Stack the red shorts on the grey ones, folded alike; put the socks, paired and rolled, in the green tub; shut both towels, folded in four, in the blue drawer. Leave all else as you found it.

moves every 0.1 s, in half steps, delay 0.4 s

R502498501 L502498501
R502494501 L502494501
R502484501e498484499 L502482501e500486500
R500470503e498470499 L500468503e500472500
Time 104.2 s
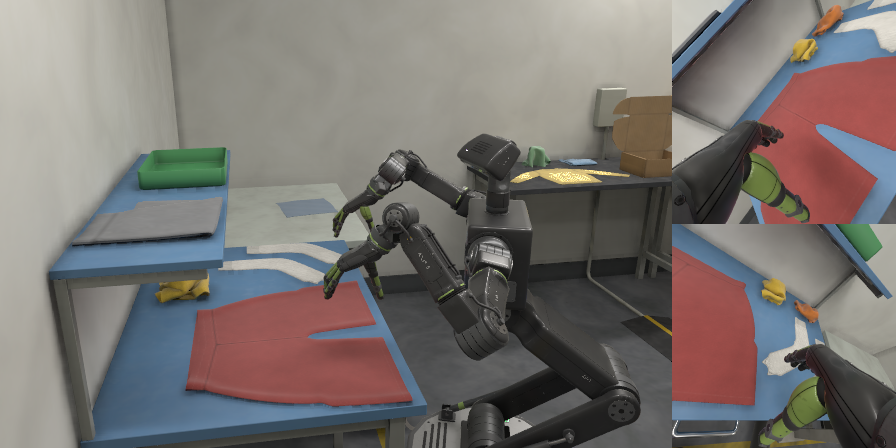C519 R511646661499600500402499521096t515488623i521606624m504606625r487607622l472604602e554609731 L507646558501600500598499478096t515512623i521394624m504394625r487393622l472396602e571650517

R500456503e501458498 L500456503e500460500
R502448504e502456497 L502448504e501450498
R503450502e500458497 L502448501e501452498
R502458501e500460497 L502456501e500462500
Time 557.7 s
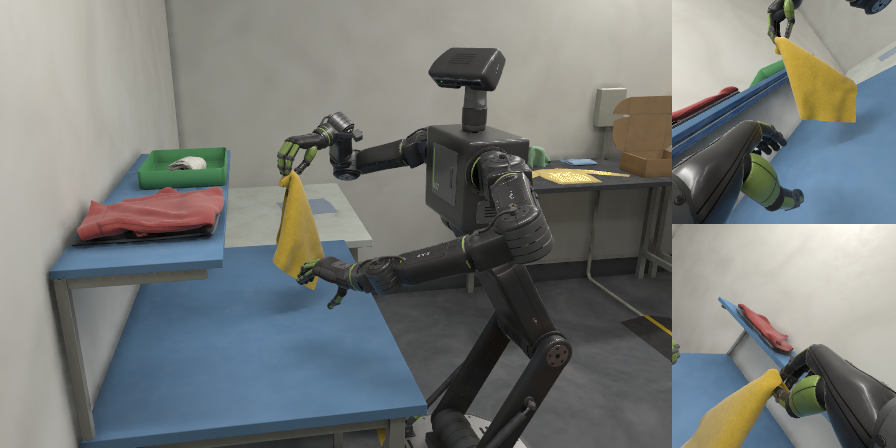C519 R467590629459582461440443444003t517541623i521560625m504558625r487554622l472556609e507607727 L488647563457582538561557446067t515494624i521412625m504412625r488411622l473411609e585591503

hold
hold
hold
hold
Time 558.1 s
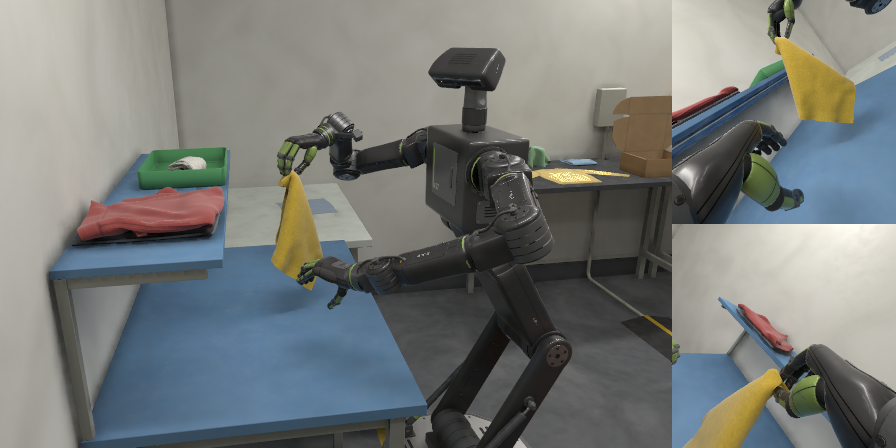C519 R467590629459582461440443444003t517541623i521560625m504558625r487554622l472556609e507607727 L488647563457582538561557446067t515494624i521412625m504412625r488411622l473411609e585591503

hold
hold
hold
hold
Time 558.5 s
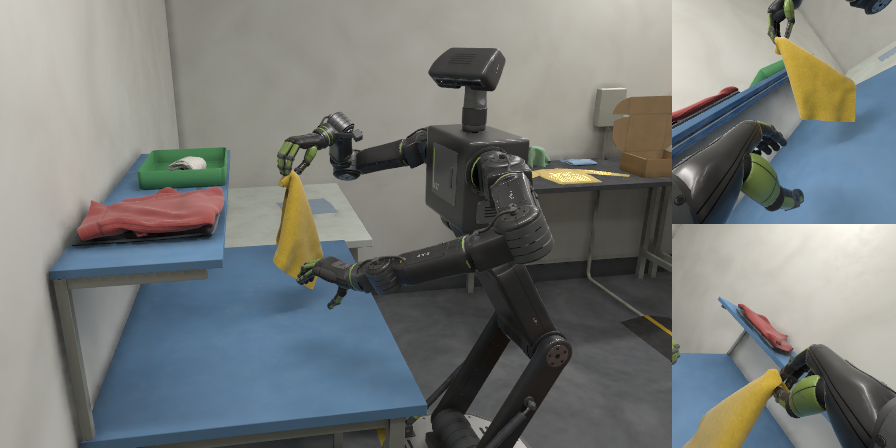C519 R467590629459582461440443444003t517541623i521560625m504558625r487554622l472556609e507607727 L488647563457582538561557446067t515494624i521412625m504412625r488411622l473411609e585591503

hold
hold
hold
hold
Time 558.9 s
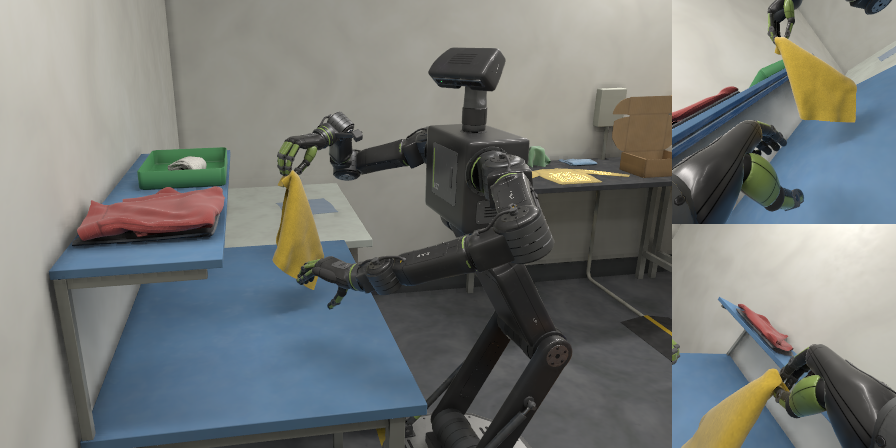C519 R467590629459582461440443444003t517541623i521560625m504558625r487554622l472556609e507607727 L488647563457582538561557446067t515494624i521412625m504412625r488411622l473411609e585591503

R503498507502488501500 L500498510508496496500r500501500l499499500
R502500511502476501500 L500496517517492490500t500498500
R501500513500472500500e518488533 L500494520518490488500t500499500i500501500m500501500
R502500514501472498500e515488528 L499492519518490488500t500499500i500501500r500501500
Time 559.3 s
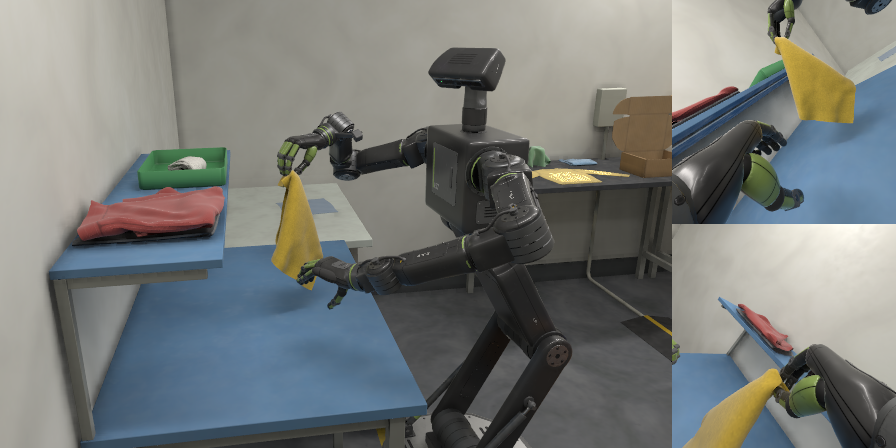C519 R467590629459582461440443444003t517541623i521560625m504558625r487554622l472556609e507607727 L488647563457582538561557446067t515494624i521412625m504412625r488411622l473411609e585591503

R502498514503472500500e510490520 L499492519518490488500
R502498511502472501500 L502494518518490488500t500499500r500501500l500501500
R500498510500472500500 L500494517517492490500i500501500m500501500r500501500l500500499
R502500511501472498500 L500496517518492488500r500501500l500501500
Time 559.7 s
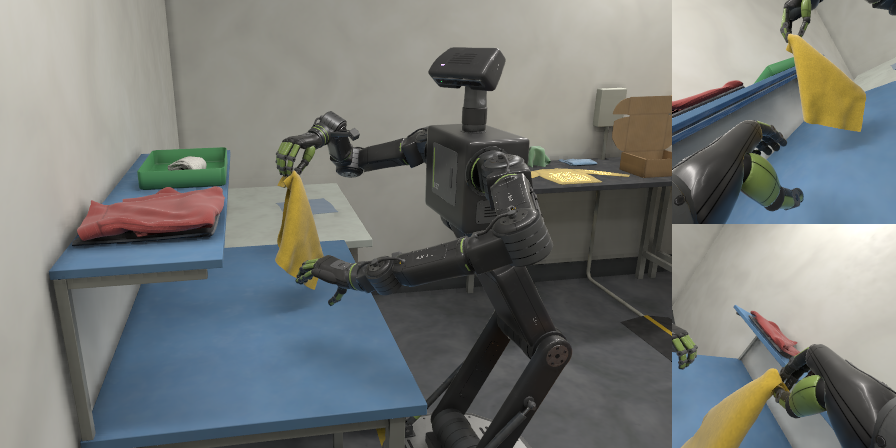C519 R468591631466583455451444434003t517541623i521560625m504558625r487554622l472556609e509606732 L488647566460580544569558456066t515493624i521413625m504412625r488412622l472410609e584592504

R502500511503472500500 L499494519518490488500t500494500i500503500m500502500r500501500
R502500511502472501500 L500494520518490488500t500499500i500500499m500501500r500501500l500501501
R502500511502472501500 L502494518518490488500t500495500i500502500m500502500r500501500
R502500511503472500500 L500494517518490488500t500501500r500501500l500502500
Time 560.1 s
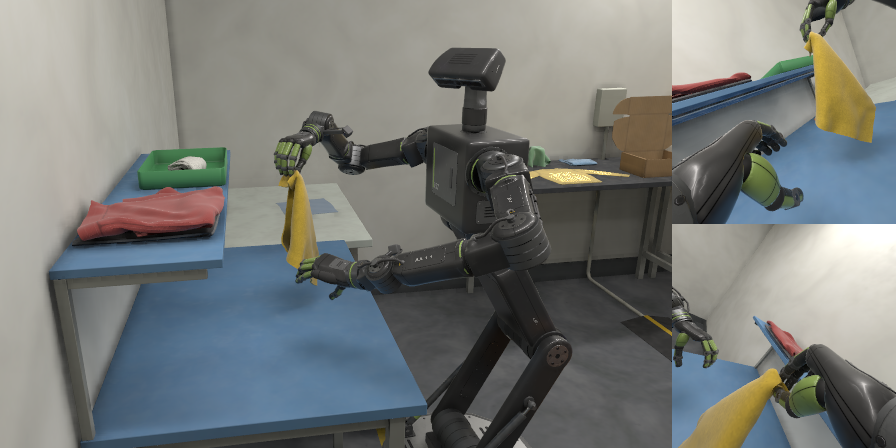C519 R468591633476583450466445424003t517541623i521560625m504558624r487554622l472556609e511605735 L487646570464577552576557469065t515493624i521413625m504413625r488413622l472411609e584595504

R500500510503472500500 L500496517517490490500t500501500i500501500r500501500l500499499
R501500508502472501500 L500496517517490490500r500501500l500501499
R503500510500472500500 L502496518518490488500r500501500
R503498510501474498500 L502494518518490488500m500501500r500501500l500502500
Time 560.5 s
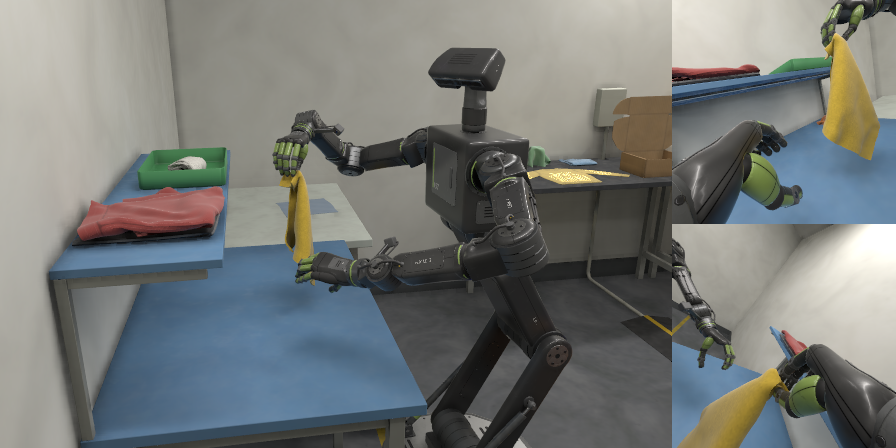C519 R468591635486584448483446417003t518541623i521560625m504557624r487554622l472556609e511605734 L487645575467573560583553483059t515489624i521415625m504415625r488414622l472412610e584598505

R502498511503474500500 L500494517518490488500i500501500
R500500510503472500500 L500494517518490488500t500499500r500501500
R501500508503472500500 L502496518518490488500m500501500r500501500
R501500508503472500500 L502496518517490490500i500501500r500501500l500501500
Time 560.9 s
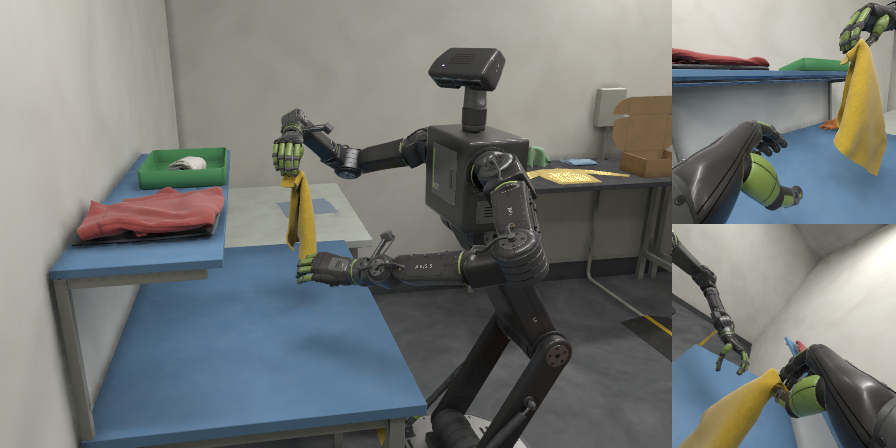C519 R469592637498585447501447415003t518541623i521560625m504557624r487554622l472556609e508607730 L487644579468567567588547496060t515491624i521416625m504415625r488415622l472413609e585604506

R501500508502472501500 L502496518517492490500t500499500m500501500r500501500
R503500510502472501500 L502496518518490488500r500501500
R503498510503474500500 L500494520518490488500t500499500m500501500r500501500
R501498508503474500500 L502496518518490488500i500501500r500501500l500501500
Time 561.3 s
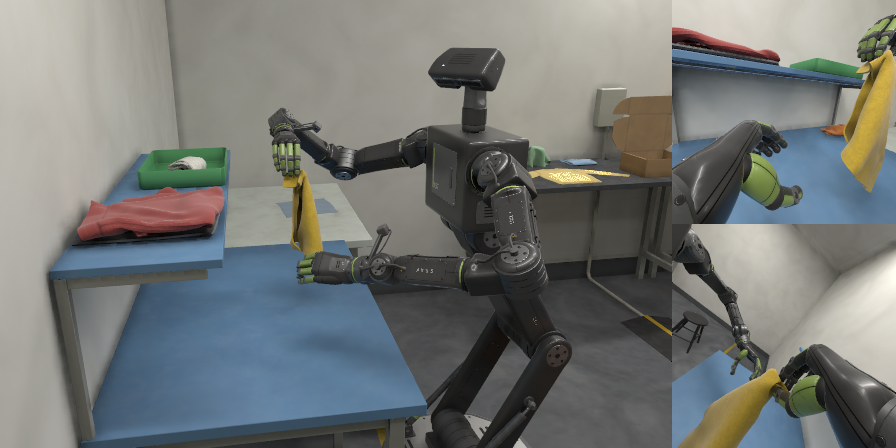C519 R469592639509586449519449416002t518541623i521560625m504557624r487554622l472556609e505606724 L486643582468560573592538509059t515490624i521417625m504416625r488416622l472414609e586611508

R501500508503472500500 L502496518517490490500t500495500i500504500m500501500
R501500508503472500500 L502496518517490490500t500499500i500501500r500501500
R501500508503472502500 L500494520518490488500t500495500i500503501m500502500
R503500510503472502500 L500494520518492488500t500499500i500500501m500501500r500502500l500501500
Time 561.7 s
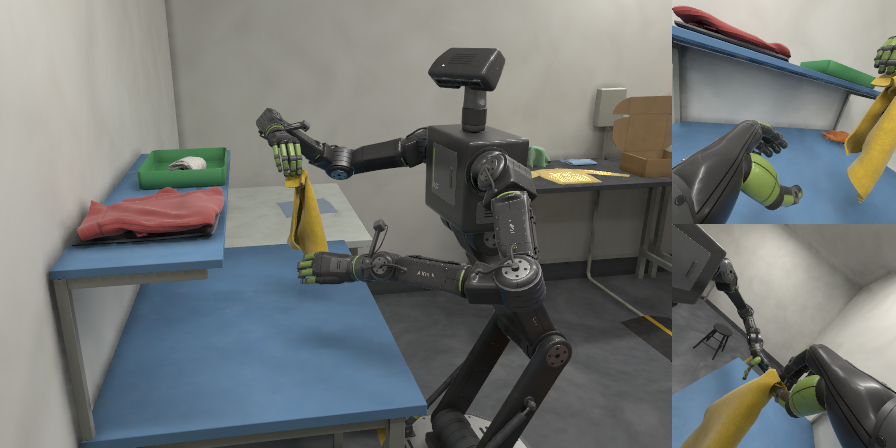C519 R469593641518586453536450421002t518541623i521560625m504557624r487554622l472556609e501604717 L486642587468552579594528520057t515489624i521417625m504417625r488417622l472415609e587619511

R503500510503472500500e486470465 L502496518518492488500t500501500m500501500r500501500
R503500507503472500500e489464470 L502496518518490488500t500501500m500501500r500501500
R503500507503474500500e492456480 L502496518515490489500t500501500
R504498505502476501500e493440490 L501496516514492491500i500500499
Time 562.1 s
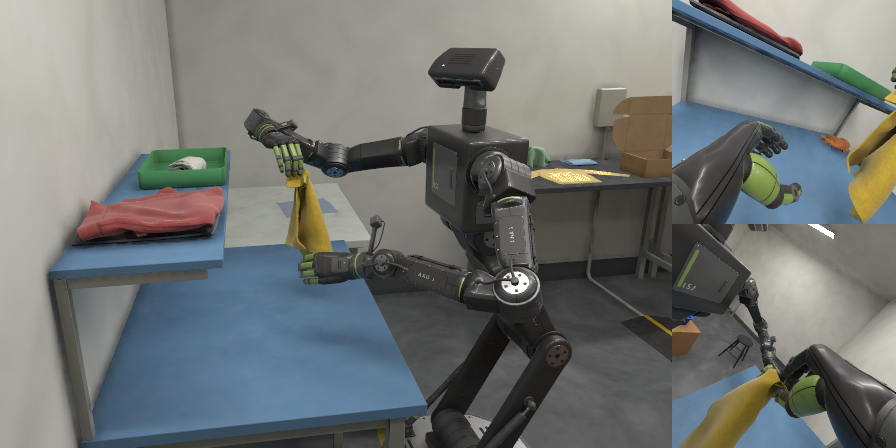C519 R469593642527587460552452430002t518541623i521560625m504557624r487554622l472556609e497600710 L486641591466544583594516530052t515486624i521420625m504418625r488418622l472416609e588627515

R503498507502484501500e497446498 L502496511510494493500
hold
L502498504
hold
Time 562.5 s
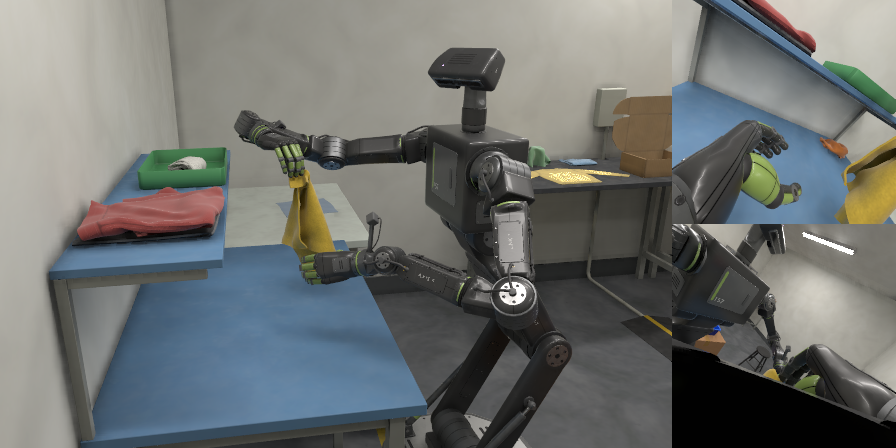C519 R470594644535588468565452441002t518541623i521560625m504557624r487554622l472556609e495592704 L485641594463536586592503538052t515487624i521420626m504419625r488419622l472417609e589634520

hold
hold
hold
R506496499
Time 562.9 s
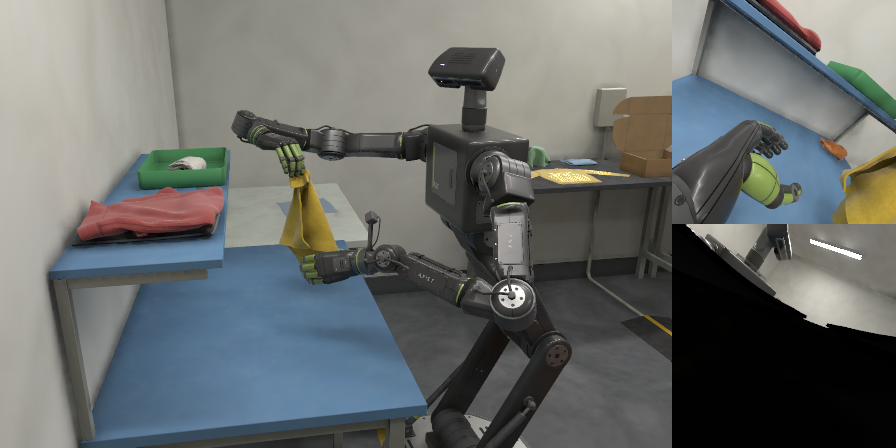C519 R470594645536588470568453444002t518541623i521560625m504557624r487554622l472556609e495586704 L485640596463535586592500540052t515487624i521420625m504420625r488419622l472417609e589637523

hold
hold
hold
hold
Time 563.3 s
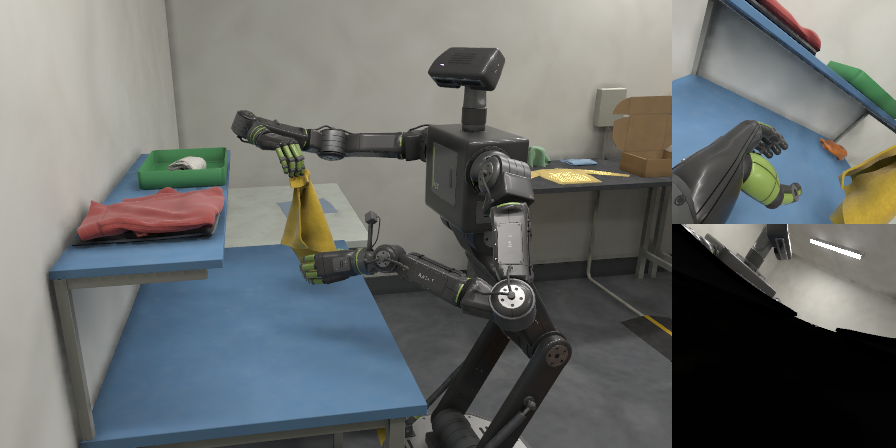C519 R470594645536588470568453444002t518541623i521560625m504557624r487554622l472556609e495586704 L485640596463535586592500540052t515487624i521420625m504420625r488419622l472417609e589637523

hold
hold
hold
hold
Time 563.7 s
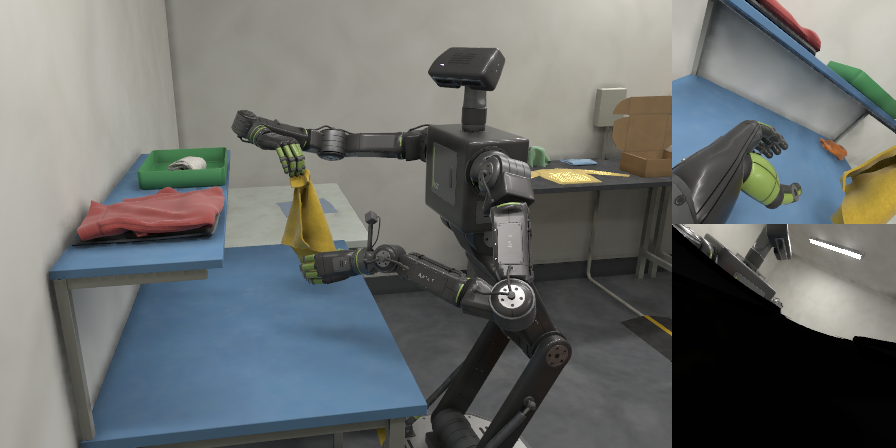C519 R470594645536588470568453444002t518541623i521560625m504557624r487554622l472556609e495586704 L485640596463535586592500540052t515487624i521420625m504420625r488419622l472417609e589637523

hold
hold
hold
hold
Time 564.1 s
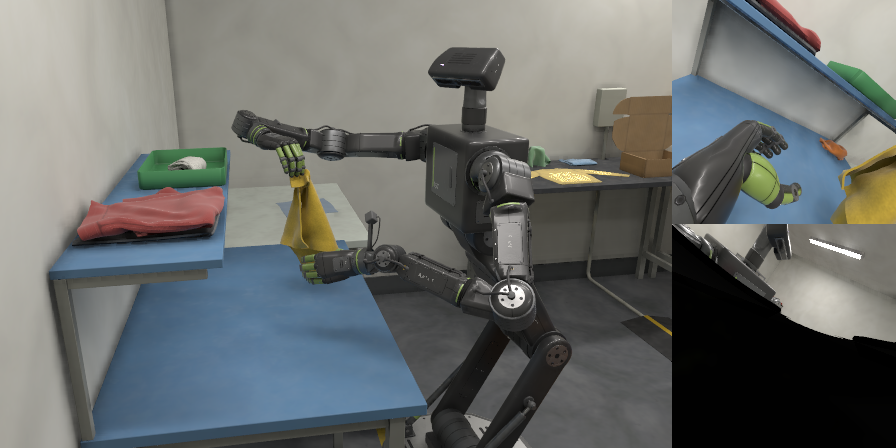C519 R470594645536588470568453444002t518541623i521560625m504557624r487554622l472556609e495586704 L485640596463535586592500540052t515487624i521420625m504420625r488419622l472417609e589637523

hold
hold
hold
hold
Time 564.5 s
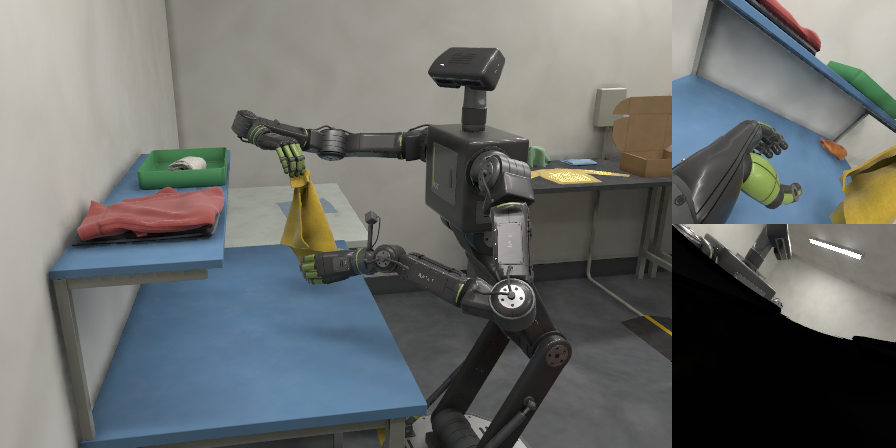C519 R470594645536588470568453444002t518541623i521560625m504557624r487554622l472556609e495586704 L485640596463535586592500540052t515487624i521420625m504420625r488419622l472417609e589637523

hold
hold
hold
hold
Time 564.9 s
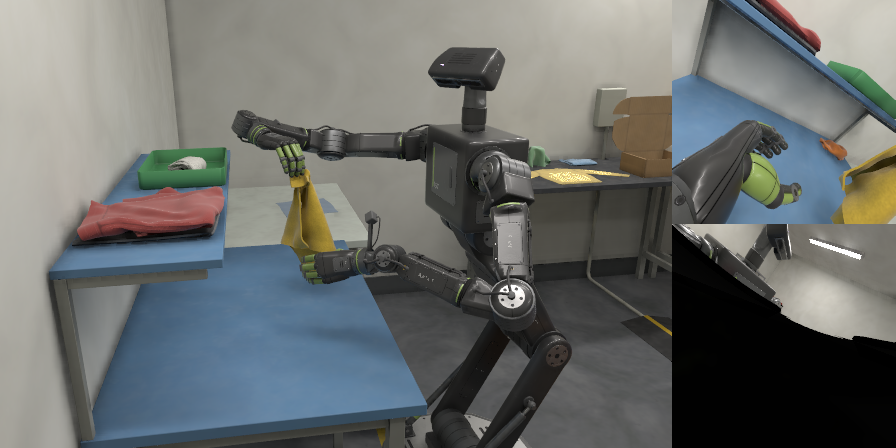C519 R470594645536588470568453444002t518541623i521560625m504557624r487554622l472556609e495586704 L485640596463535586592500540052t515487624i521420625m504420625r488419622l472417609e589637523

hold
hold
hold
hold
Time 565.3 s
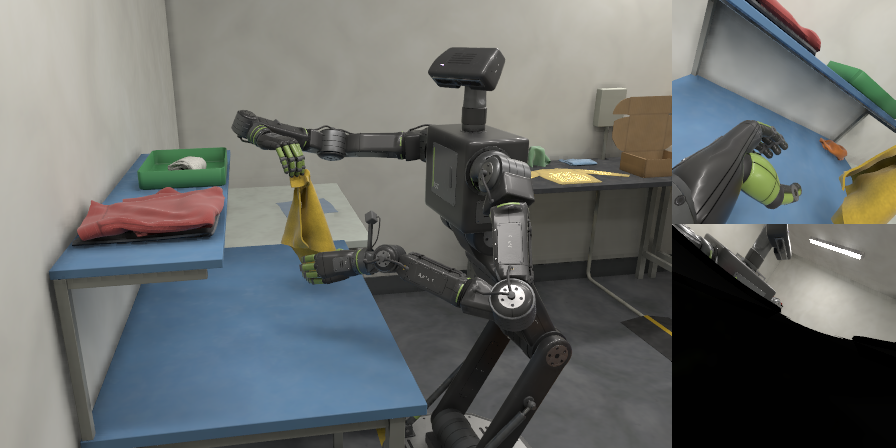C519 R470594645536588470568453444002t518541623i521560625m504557624r487554622l472556609e495586704 L485640596463535586592500540052t515487624i521420625m504420625r488419622l472417609e589637523

hold
hold
hold
hold
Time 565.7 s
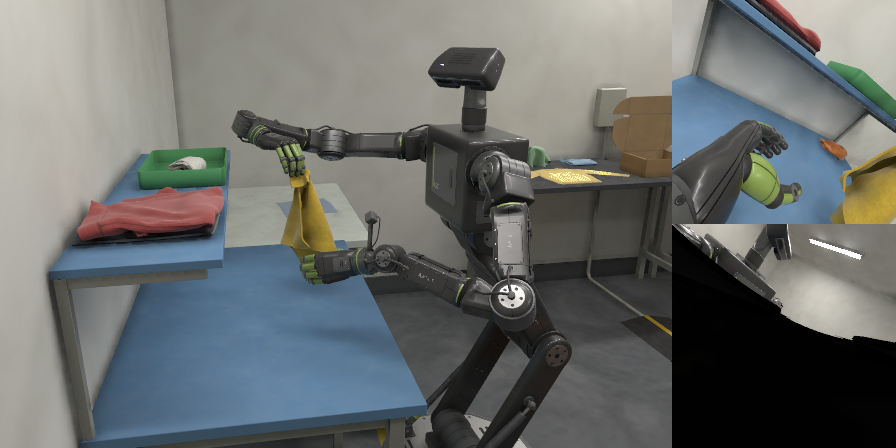C519 R470594645536588470568453444002t518541623i521560625m504557624r487554622l472556609e495586704 L485640596463535586592500540052t515487624i521420625m504420625r488419622l472417609e589637523

hold
hold
hold
hold
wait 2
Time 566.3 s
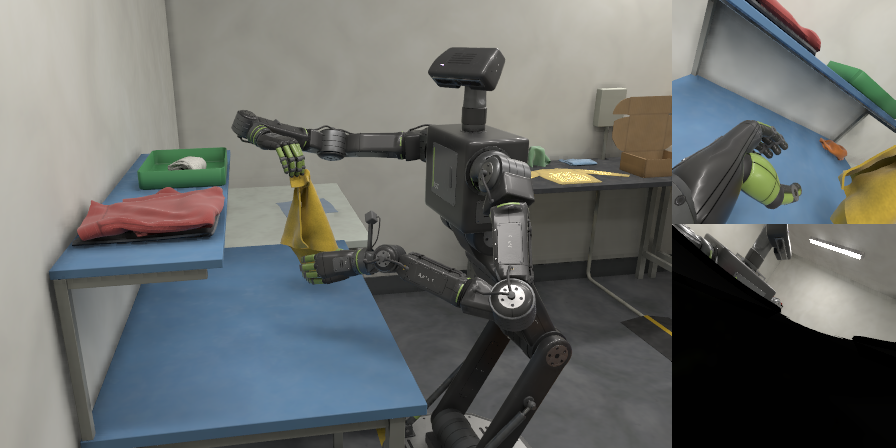C519 R470594645536588470568453444002t518541623i521560625m504557624r487554622l472556609e495586704 L485640596463535586592500540052t515487624i521420625m504420625r488419622l472417609e589637523

hold
hold
hold
hold
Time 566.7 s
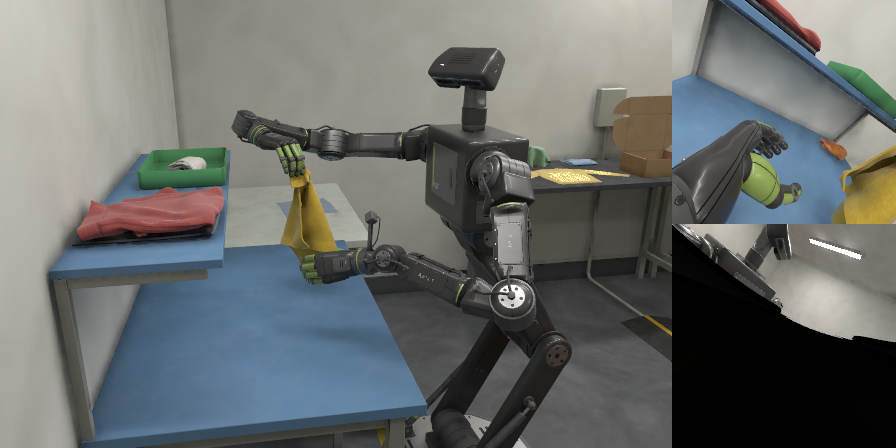C519 R470594645536588470568453444002t518541623i521560625m504557624r487554622l472556609e495586704 L485640596463535586592500540052t515487624i521420625m504420625r488419622l472417609e589637523

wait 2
L502496504t500499500i500501500m500501500r500501500l500503500
L495492524t500497500i500502501r500503500
L487488545502502501500t500492499i500504500m500502499r500505500l500504500e464520523
L484488553500504500500t500499500i500501500m500501500e456520527
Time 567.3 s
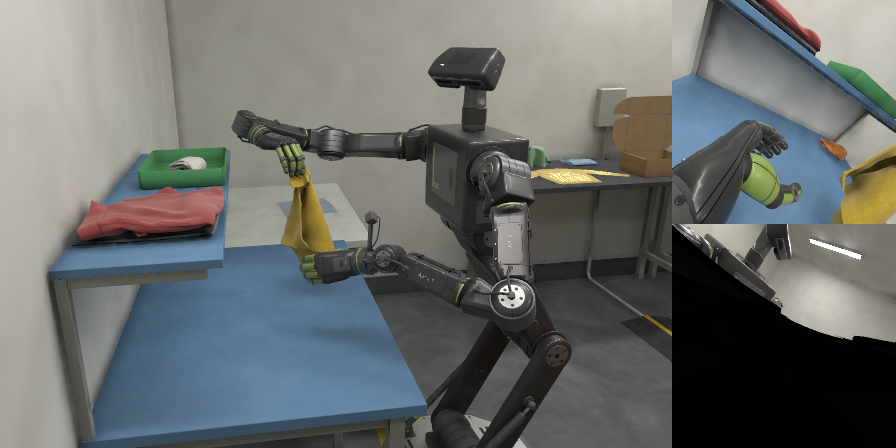C519 R470594645536588470568453444002t518541623i521560625m504557624r487554622l472556609e495586704 L485640596463535586592500540052t515487624i521420625m504420625r488419622l472417609e589637523

L484486553t500495500i500503500m500503500r500505500l500504500e458522534
L484486553500502500500t500498500i500504500m500504500e459522540
L484486553500504500500t500496500m500505500r500505500l500505500
L484486553t500497500i500505500m500505500
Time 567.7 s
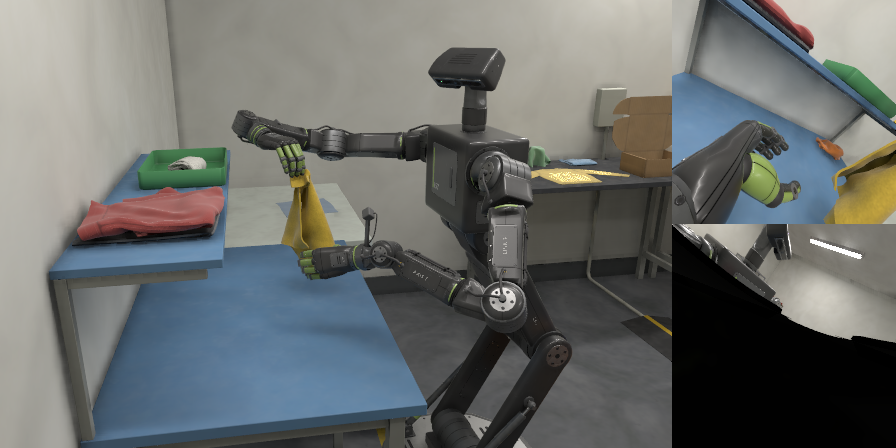C519 R470594645536588470568453444002t518541623i521560625m504557624r487554622l472556609e495586704 L483639602463534587592500539045t515482624i521422625m504421625r488422622l472420609e585639525

L484486553499502502500t500497500i500505500m500505500r500504500l500504500
L487486552t500497500m500505500
L488488548500502500500i500501500m500501500
L493490530t500493499i500503500m500501500
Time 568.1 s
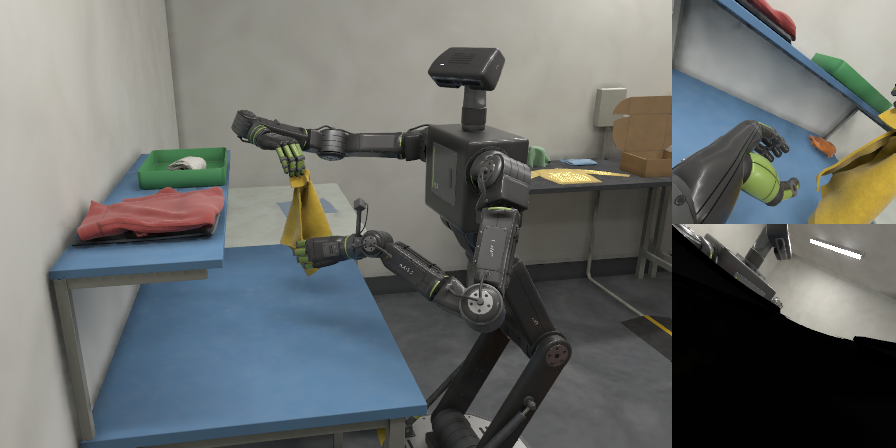C519 R470594645536588470568453444002t518541623i521560625m504557624r487554622l472556609e495586704 L479636613466534587593500537039t515479624i521426625m504425625r488427622l472425609e576644533

Lt500499500i500501500
L503498500t500495499i500504499m500503499
Lt500502501i500499500m500501500
Li500499500
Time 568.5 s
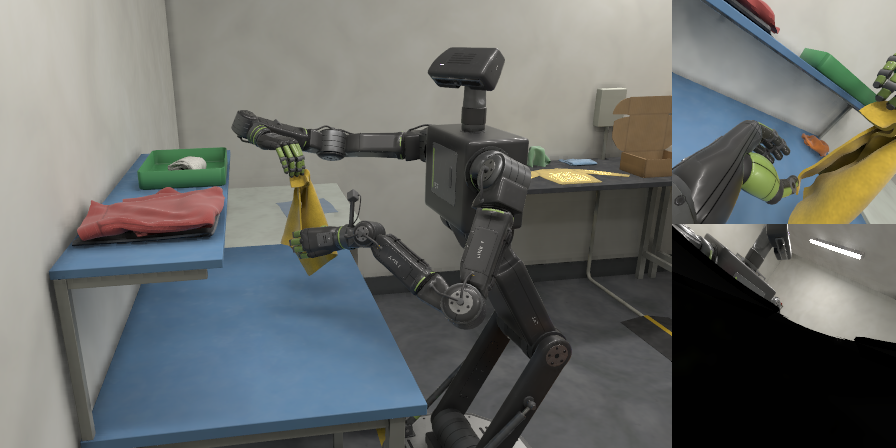C519 R470594645536588470568453444002t518541623i521560625m504557624r487554622l472556609e495586704 L476634624467535588594500535031t515476624i521430625m504430625r488430622l472428609e568647543

hold
hold
L502500497
hold
hold
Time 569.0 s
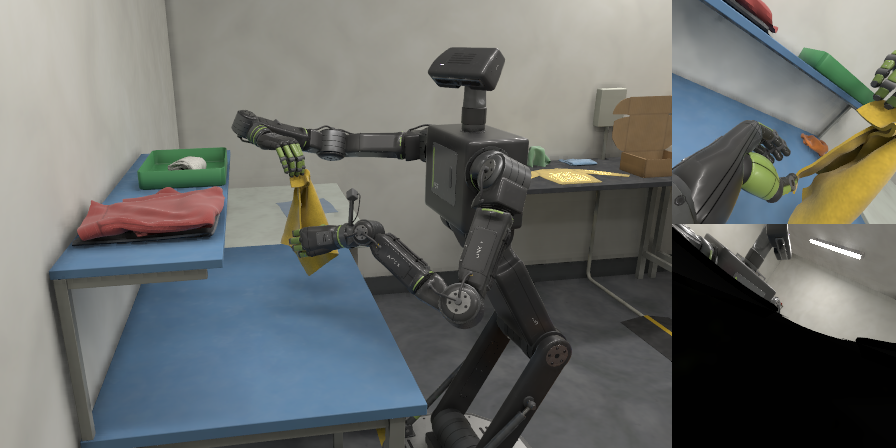C519 R470594645536588470568453444002t518541623i521560625m504557624r487554622l472556609e495586704 L476634625467535588594500535028t515474624i521432625m504431625r488430622l472428609e567648544

hold
hold
hold
hold
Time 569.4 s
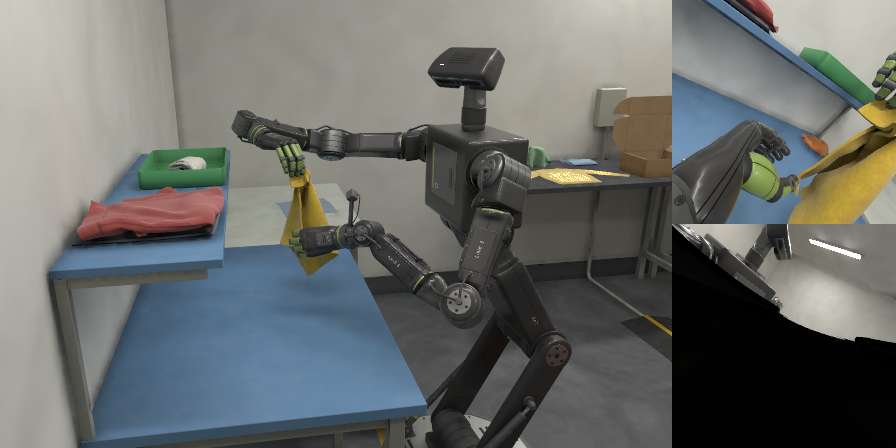C519 R470594645536588470568453444002t518541623i521560625m504557624r487554622l472556609e495586704 L476634624467535588594500535029t515475625i521431625m504431625r488430622l472428609e568648544

hold
hold
hold
hold
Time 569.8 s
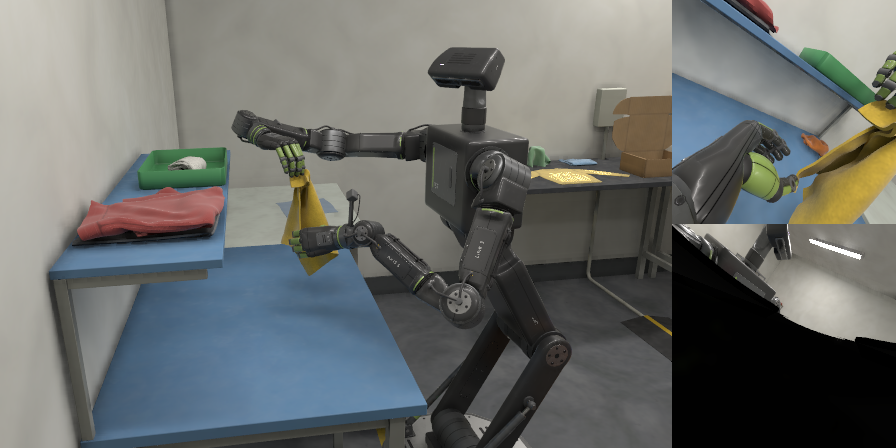C519 R470594645536588470568453444002t518541623i521560625m504557624r487554622l472556609e495586704 L476634624467535588594500535029t515475625i521431625m504431625r488430622l472428609e568648544

hold
hold
L493500513
L486504527
